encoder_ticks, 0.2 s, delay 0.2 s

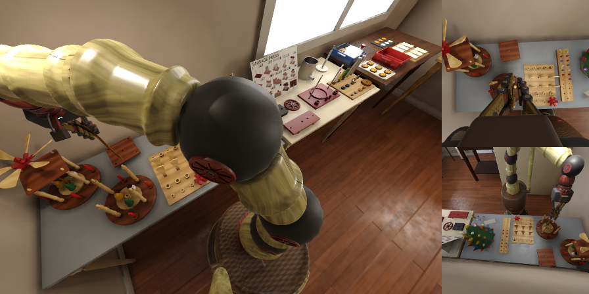R joints -47 6 17 75 -14 66 42, 513 436 1169, 34 5 -94, 17 -99 1, 7. Torso joints 112. Base. Camera 40 169 1590, 50 -21 -84, -38 -92 0
1509,2121,2244,2901,1891,2798,2521,7,112,0,0,2048

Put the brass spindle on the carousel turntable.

1433,2175,2233,2847,1876,2824,2595,0,112,0,0,2048
